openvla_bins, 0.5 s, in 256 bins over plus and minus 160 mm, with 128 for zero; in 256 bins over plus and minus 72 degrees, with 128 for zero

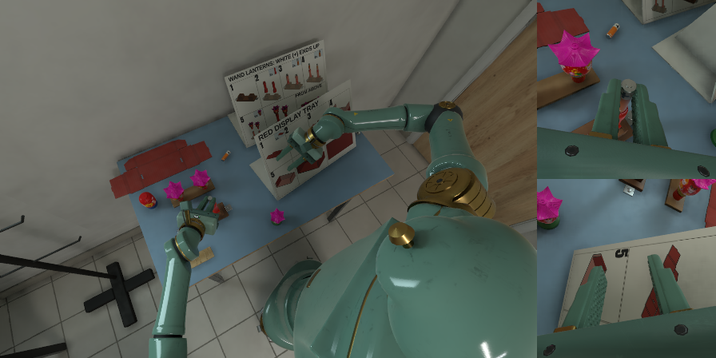R 56 -56 919, -64 51 57, -73 -64 -24, 42. L -190 71 878, 16 -53 83, 98 20 -6, 13. Base. Camera 997, 3 -41 -91

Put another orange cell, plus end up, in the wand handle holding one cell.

128 128 128 128 128 128 97 127 135 143 128 128 128 0 128 128 128
